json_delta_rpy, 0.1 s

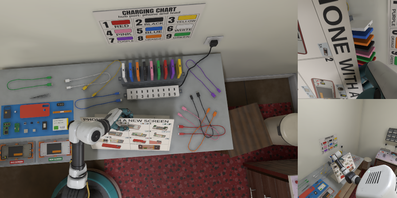R 650 -355 1057, -17 -68 -71, 95 8 -31, 30, tips 15 23 124, 21 68 125, 4 68 125, -12 69 122, -28 72 109. Base. Camera 596 -472 2091, 17 3 -99, 10 -100 -1

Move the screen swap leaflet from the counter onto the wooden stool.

{"arm": {"grip": 0.23, "thumb": {"thumb_x": 0.0, "thumb_y": 1.6, "thumb_z": 0.0}, "index": {"index_x": 0.0, "index_y": -1.5, "index_z": 0.0}, "middle": {"middle_x": 0.0, "middle_y": -1.5, "middle_z": 0.0}, "ring": {"ring_x": 0.0, "ring_y": -1.6, "ring_z": 0.0}, "little": {"little_x": 0.5, "little_y": -1.5, "little_z": 0.0}}}
